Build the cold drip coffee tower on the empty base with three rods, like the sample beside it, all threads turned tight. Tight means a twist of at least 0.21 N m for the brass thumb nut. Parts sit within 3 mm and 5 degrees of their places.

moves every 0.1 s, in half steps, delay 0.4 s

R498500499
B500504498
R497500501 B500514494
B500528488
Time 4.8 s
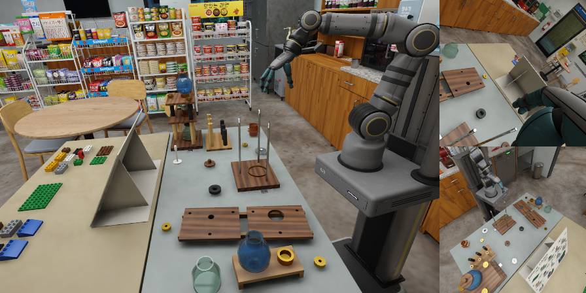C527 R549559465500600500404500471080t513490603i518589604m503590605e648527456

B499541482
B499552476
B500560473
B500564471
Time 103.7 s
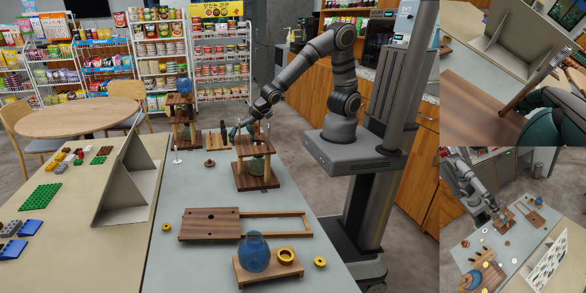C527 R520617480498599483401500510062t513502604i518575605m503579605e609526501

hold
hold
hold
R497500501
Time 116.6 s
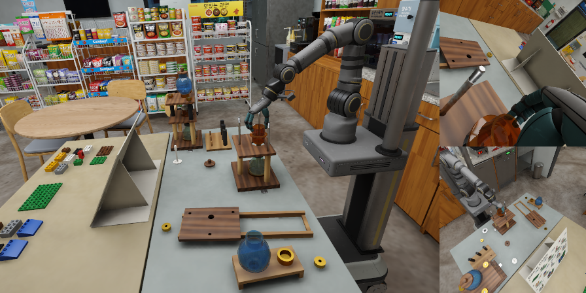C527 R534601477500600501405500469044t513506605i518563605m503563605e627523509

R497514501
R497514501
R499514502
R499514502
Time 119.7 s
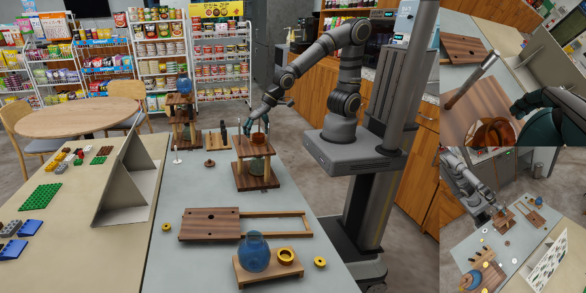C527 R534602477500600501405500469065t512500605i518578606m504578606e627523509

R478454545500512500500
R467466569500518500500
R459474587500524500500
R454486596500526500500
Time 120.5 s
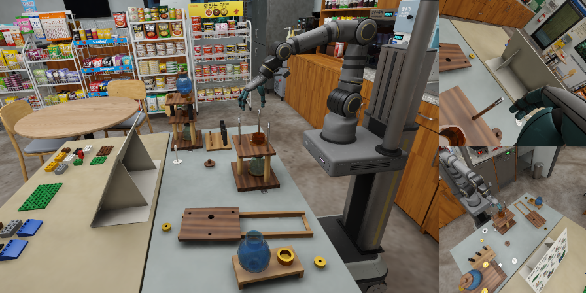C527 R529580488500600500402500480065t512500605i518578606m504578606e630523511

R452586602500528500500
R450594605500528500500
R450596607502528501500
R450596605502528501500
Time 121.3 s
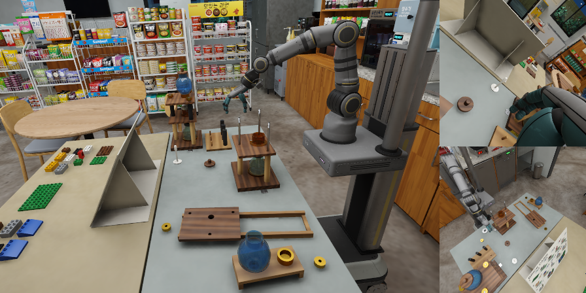C527 R513600520501600500400501509065t512500605i518578606m504578606e609525507

R468562567501518503500
R476546551502514501500
R484530533
R491516518500506500500
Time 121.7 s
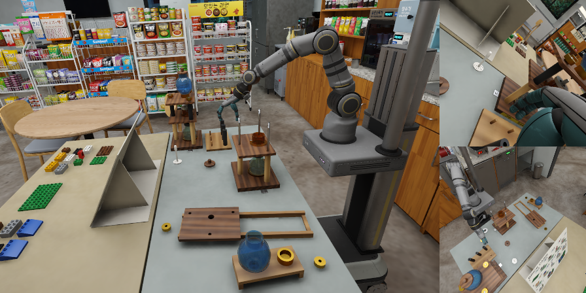C527 R506615537501600500403501525065t512500605i518578606m504578606e594531508

hold
hold
hold
hold
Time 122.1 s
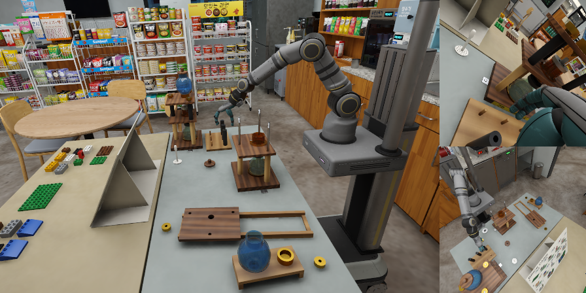C527 R502623545501600500405500532065t512500605i518578606m504578606e588536510

R500518500t500504500i500496500m500495500
R500536500t500510500i500490500m500489500
R500556500t500511500i500489500m500488500
R500562500t500510500i500490500m500489500
R500556500t500509500i500496500m500494500
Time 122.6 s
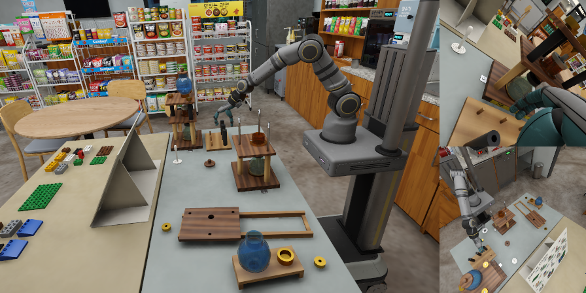C527 R502623546500600500406500533065t512501605i518578606m504578606e587536510

R500544500t500503500i500495500m500496500
R500526500t500503500
Rt500502499i500496499m500498499
Rt501510498i500492499m500496499
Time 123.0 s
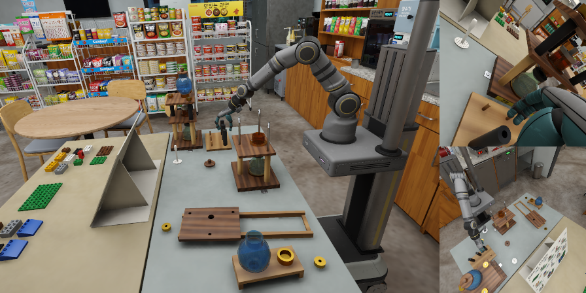C527 R502632546500600500406500533041t513512605i518566606m504565606e584539513

Rt500501500i500499500m500500499
Rm500501500
hold
Rt500504500i500495500m500496500
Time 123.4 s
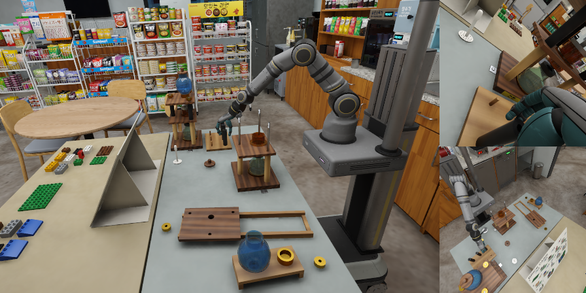C527 R502636546500600500406500533033t513516604i518562605m504562605e583540515

hold
hold
Rt500505500i500495500m500496500
Rt500504500i500495500m500496500
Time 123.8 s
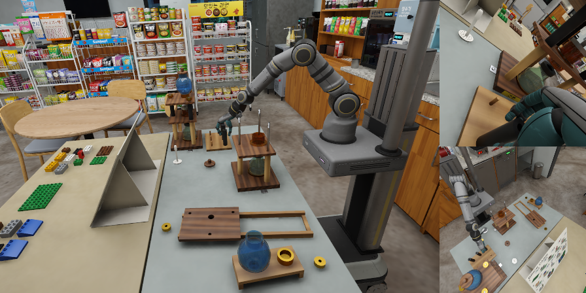C527 R502636546500600500406500533031t513517605i518561605m504561605e583540515

Rt500504500i500495500m500496500
Rt500499500i500499500m500496501
Rm500496501
Rt500503499i500497499m500501500
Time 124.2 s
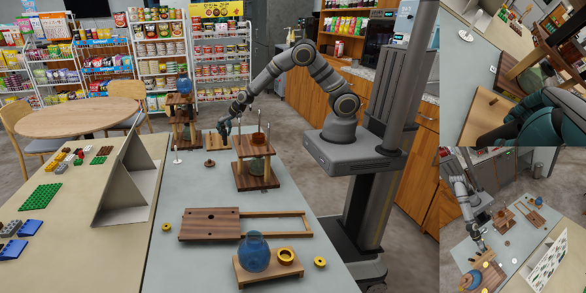C527 R502636545500600500406500533019t513523605i518554606m504556605e583540515

Rt501509498i500494498m500500499
Rt500508499m500501499
Rt500505499i499497499m500499499
R498488499t500504499i499497500m500498499
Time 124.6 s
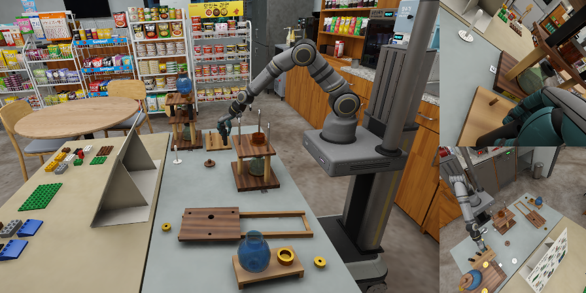C527 R502636545500600500406500533018t513522605i518553606m504553606e583540515

R498466499t500505499m500497499
R501438498500498500500t500506499i500496499
R505412493i500495499m500497499
R515400482500496500500t500507498m500497499
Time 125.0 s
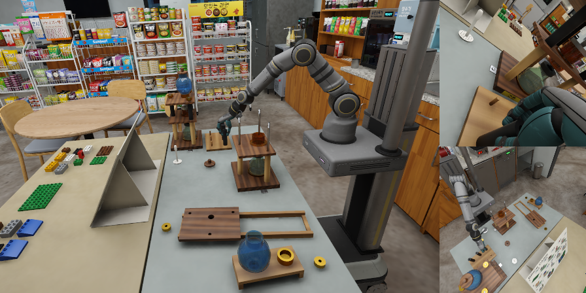C527 R502636545500600500406500533015t513525604i518551605m504554605e583540515

R528398463500496500500
R541402444500492500500
R551402429500490500500t501508498i500495498m500496499
R557400422500490500500t501509498i500494498
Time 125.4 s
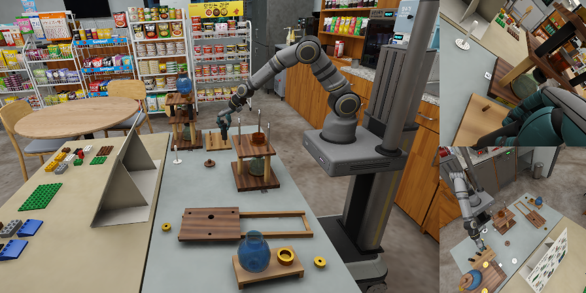C527 R502624544500600500405500532014t513525605i518550606m504554605e588535510

R561400418500490500500
R561400416498490499500m500496498
R561402416499488497500
R561400418499488497500
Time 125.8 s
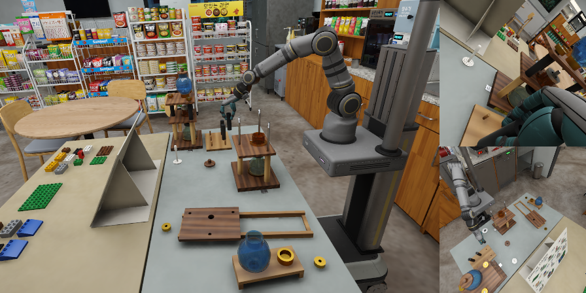C527 R510608534499600500404499527013t513525604i518550605m503553605e602528505

R560398419501488498500
R560400419501490498500
R558400419500490500500
R554410424500490500500
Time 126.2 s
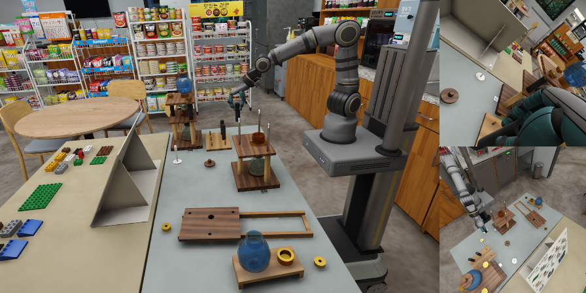C527 R520592520500600500402500521013t513526605i518550605m503553605e621524510

R547424434
R538446446501492498500
R531470454501494498500
R529490459501494498500
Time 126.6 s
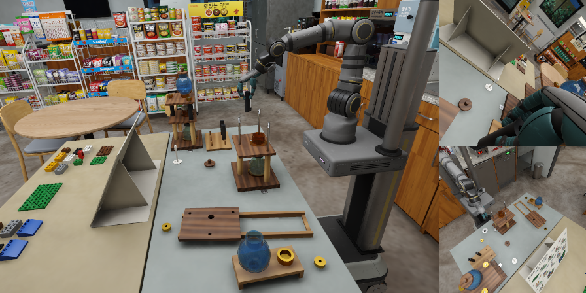C527 R529576507499600500401500516013t513525605i518550605m503553605e633524516

R526506462500494500500
R518508472
R510506484
hold
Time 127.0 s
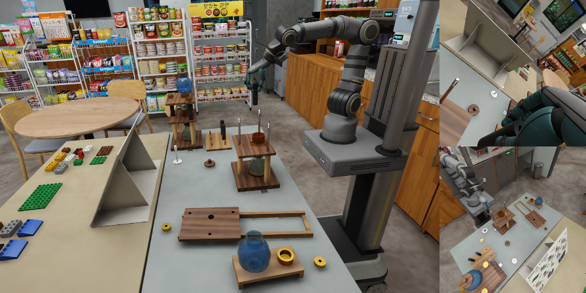C527 R536569499500600500401500512013t513525605i518550605m503553605e638525518

hold
hold
hold
R499500497496500499500
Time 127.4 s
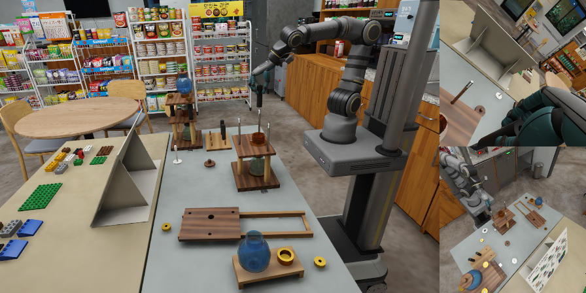C527 R538570495500600500401499510013t513525605i518550605m503553605e639526519

R499502497
R499506497
R498508499t500510497i499495498
R498510499
R498512499
R498512499
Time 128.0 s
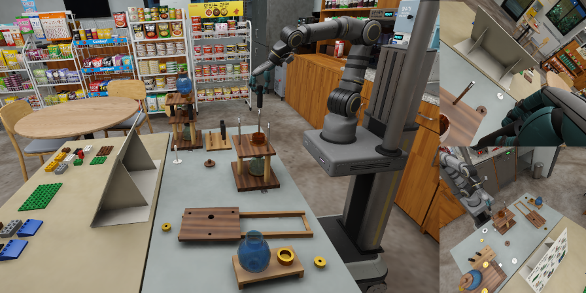C527 R538571495500600499401500510013t513525605i518550605m503553605e639526519

R497512501
R499508502
hold
hold
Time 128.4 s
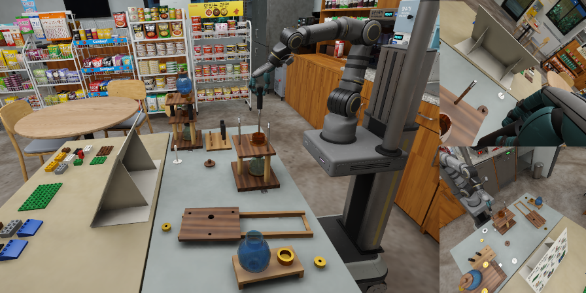C527 R538572494500600499401500510013t513526604i518550605m503553605e639526519

hold
R498514499
R498532499502500501500
R498556499
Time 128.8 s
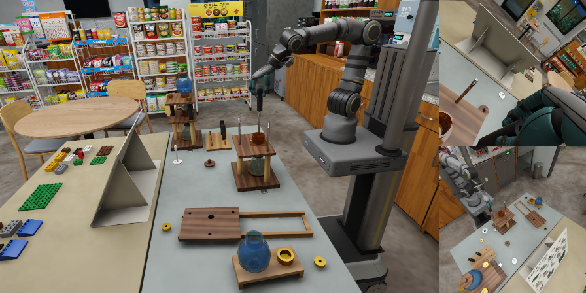C527 R538573495500600499401500510013t513526604i518550605m503553605e639526519

R497572501
R498584499
R499588502
R499582502
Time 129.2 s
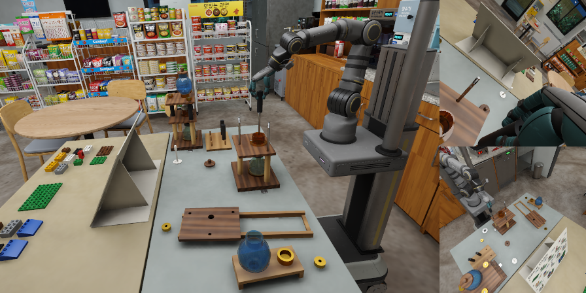C527 R538576494500600499401500510013t513526604i518550605m503553605e639526519

R500572500
R500556500
R500542500
R499530502
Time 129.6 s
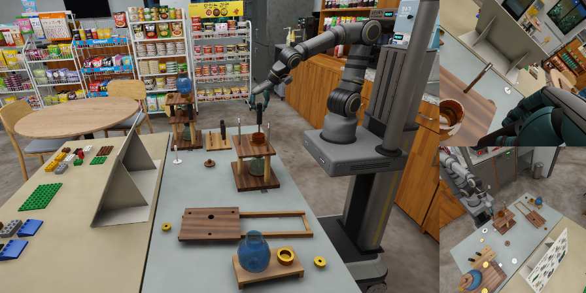C527 R538591494500600500401500510013t513526604i518550605m503553605e638525516

R497522501
R497514501
hold
hold
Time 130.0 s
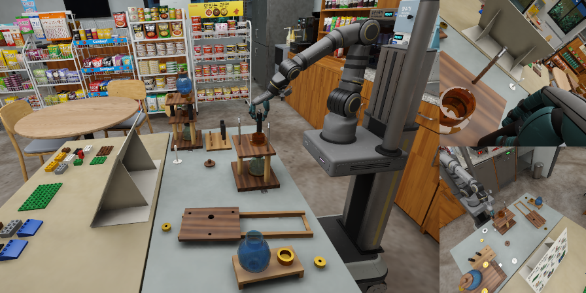C527 R538600494500600500401500510013t513526604i518550605m503553605e635524514

hold
R497500501
hold
hold
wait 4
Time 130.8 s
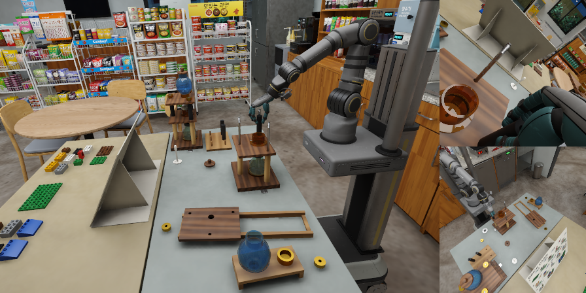C527 R538601494500600500401500510013t513526604i518550605m503553605e635524514

hold
Rt499506498i500497499m501497499
Rt500502500i500499500m500499500
Rt500499500i500501500m500501500
Rt500499500i500502500m500502500
Rt500498500i500502500m500502500
Rt500498500i500503500m500503500
Rt500494500i500508500m500506500
Rt501491500i500512500m500510500
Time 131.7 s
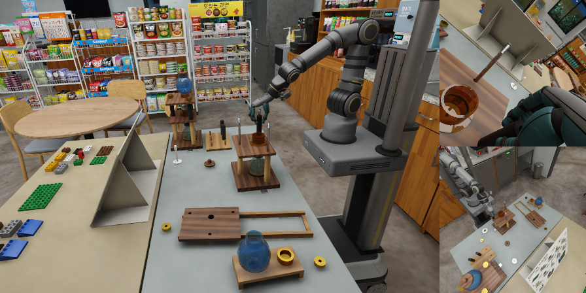C527 R538601494500600500401500510015t512524605i518550605m503554605e635524514

Rm500507500
hold
Rt500498500
hold
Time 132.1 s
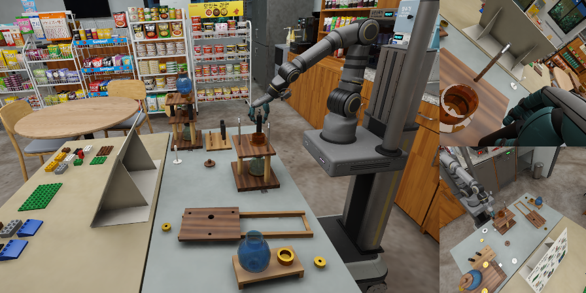C527 R538601494500600500401500510024t512521605i518556605m503559605e634524514

R500496500
R500480500
R500462500
R499436502
R499420502
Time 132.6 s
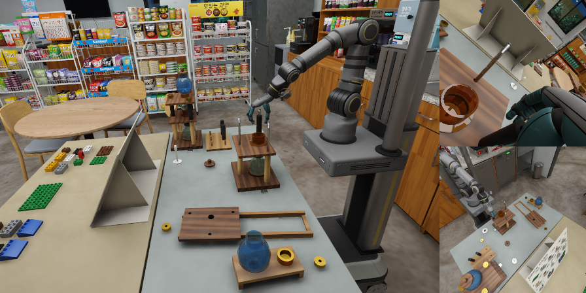C527 R538601494500600500401500510037t513514605i518564605m503564605e635524514

R499418502
R500426500
R500444500
R498458499
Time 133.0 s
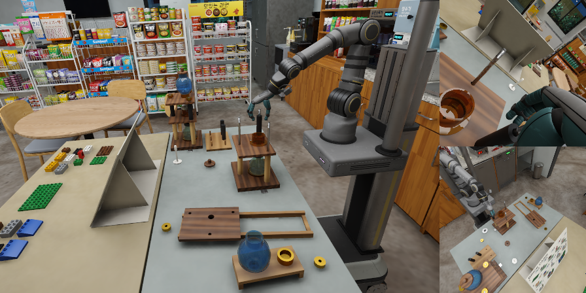C527 R538594494500600500401500510037t513514605i518564605m503564605e637525516

R497476501
hold
hold
hold
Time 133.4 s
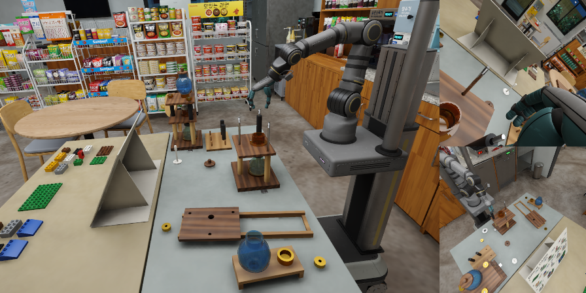C527 R538584494500600500401500510037t513514605i518564605m503564605e639526517

hold
B504497500
B513489500
B524478500
B535469500
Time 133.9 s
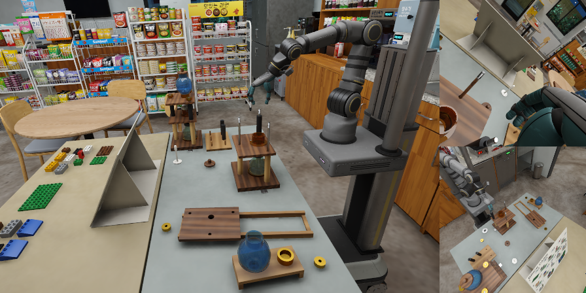C527 R538581494500600500401500510037t513514605i518564605m503564605e639526517

B541463500
B543462500
B539465500
B531472500
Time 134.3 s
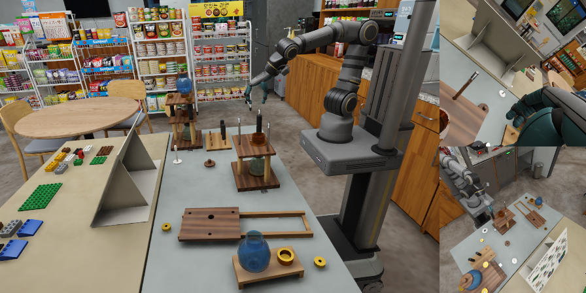C527 R531581499500600500401500510037t513514605i518564605m503564605e630526524

B519482500
hold
hold
hold
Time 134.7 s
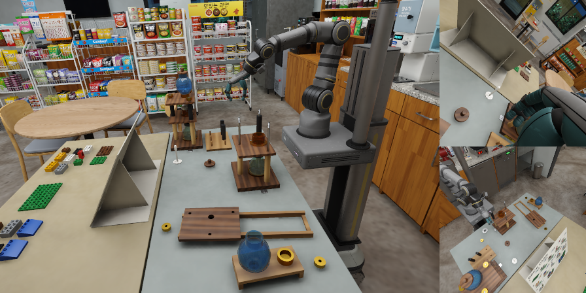C527 R512581513500600499401500510037t513514605i518564605m503564605e612526536

hold
hold
R493516519500504500500
R491534537500510500500
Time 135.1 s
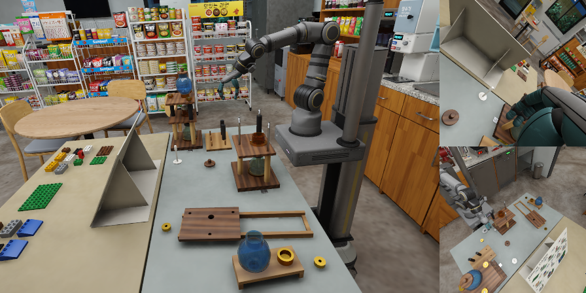C527 R510580515500600500401500510037t513514605i518564605m503564605e611526538

R486558565500518500500
R482576583500522500500
R479588596500526500500
R478596605500528500500
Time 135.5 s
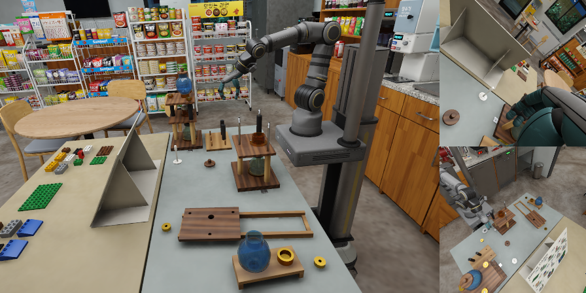C527 R509582516500600500401500511037t513514605i518564605m503564605e610526538

R477596608500530500500
R477598608500530500500
R477598608500530500500
R478596605502528501500
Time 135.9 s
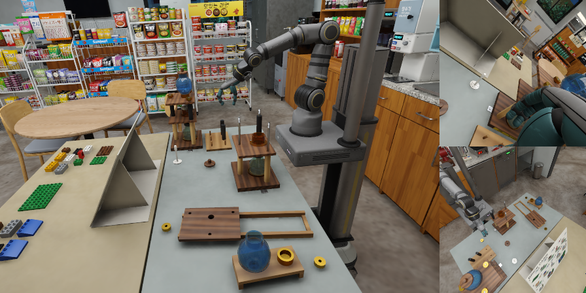C527 R506594529500600499403500523037t513514605i518564605m503564605e606524535

R481584595502526501500
R484572581502522501500
R487554561500516500500
R489538545500512500500
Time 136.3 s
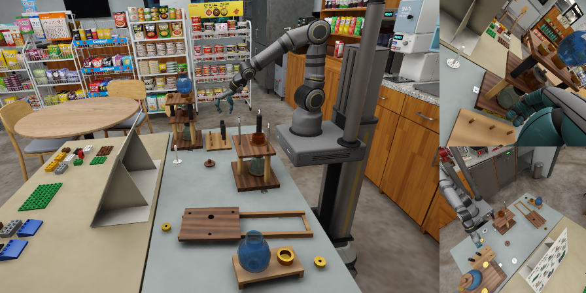C527 R503610547500600499408500539037t513514605i518564605m503564605e593523530

R493522527
hold
hold
hold
